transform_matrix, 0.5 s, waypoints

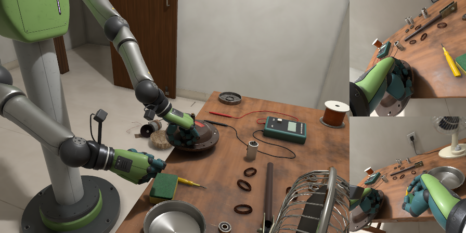R 731 -153 821, 8 86 -50, 100 -7 3, 5, tips 18 33 107, 18 61 108, 6 44 74, -10 40 66, -22 39 59. L 718 17 764, 8 4 -100, -87 -49 -9, 7, tips 18 -31 107, 18 -64 108, 6 -43 73, -10 -40 66, -22 -40 58. Camera 1103 -649 1318, -47 73 -50, 84 54 1
right matrix: 0.011 0.997 0.077 0.731 0.506 -0.072 0.860 -0.153 0.863 0.029 -0.505 0.821; gripper: 0.005; thumb: 0.018 0.033 0.107; index: 0.018 0.061 0.108; middle: 0.006 0.044 0.074; ring: -0.010 0.040 0.066; little: -0.022 0.039 0.059
left matrix: 0.495 -0.865 0.078 0.718 -0.869 -0.494 0.039 0.017 0.005 -0.087 -0.996 0.764; gripper: 0.007; thumb: 0.018 -0.031 0.107; index: 0.018 -0.064 0.108; middle: 0.006 -0.043 0.073; ring: -0.010 -0.040 0.066; little: -0.022 -0.040 0.058

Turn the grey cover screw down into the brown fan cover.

right thumb: 0.018 0.032 0.107
left matrix: 0.508 -0.857 0.083 0.717 -0.861 -0.505 0.053 0.017 -0.003 -0.099 -0.995 0.763; gripper: 0.000; thumb: 0.018 -0.036 0.107; index: 0.019 -0.058 0.108; middle: 0.006 -0.044 0.074; little: -0.021 -0.039 0.059
